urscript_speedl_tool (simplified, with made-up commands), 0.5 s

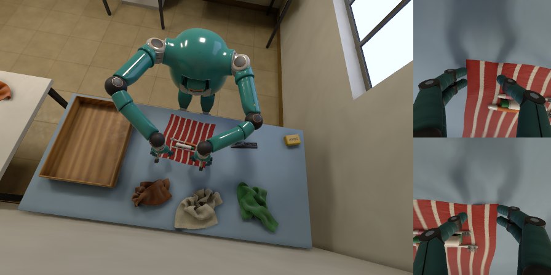R -147 1076 322, 0 100 0, -99 0 12, 52, tips 0 -35 146, 12 34 146, -12 34 146. L 74 1079 287, -1 100 0, -99 -1 15, 52, tips 0 35 146, 12 -34 146, -12 -34 146. Base. Camera 1117, 9 92 38, 99 -10 0

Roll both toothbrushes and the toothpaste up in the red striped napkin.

right: speedl(in_tool([0.001, -0.011, 0.038, -0.02, 0.00, 0.00]), a=5)
right: rq_move(149)
right: set_thumb([0.000, 0.000, 0.000])
right: set_index([0.000, 0.000, 0.000])
right: set_middle([0.000, 0.000, 0.000])
left: speedl(in_tool([0.023, 0.009, 0.037, 0.03, 0.00, 0.08]), a=5)
left: rq_move(149)
left: set_thumb([0.000, 0.000, 0.000])
left: set_index([0.000, 0.000, 0.000])
left: set_middle([0.000, 0.000, 0.000])
set_base([0.000, 0.000, 0.000])
